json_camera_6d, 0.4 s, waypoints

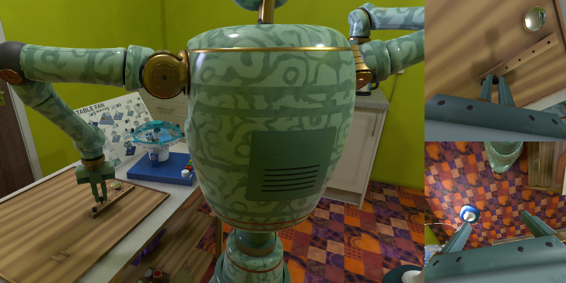R 483 -201 937, -1 92 39, -91 -17 37, 110. L -372 187 894, 1 92 38, 95 -13 29, 14. Base. Camera 573, 0 -92 -38
{"right": {"position": [0.483, -0.201, 0.937], "rotation": [-0.409, 0.350, -0.843, -0.912, -0.165, 0.375], "gripper": 0.110}, "left": {"position": [-0.372, 0.187, 0.894], "rotation": [-0.315, -0.359, 0.879, 0.949, -0.131, 0.286], "gripper": 0.014}, "base": [0.000, 0.000, 0.000]}

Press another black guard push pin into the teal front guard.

{"right": {"position": [0.483, -0.201, 0.937], "rotation": [-0.409, 0.350, -0.843, -0.912, -0.166, 0.374], "gripper": 0.110}, "left": {"position": [-0.342, 0.111, 0.899], "rotation": [-0.306, -0.360, 0.881, 0.952, -0.128, 0.279], "gripper": 0.000}, "base": [0.000, 0.000, 0.000]}
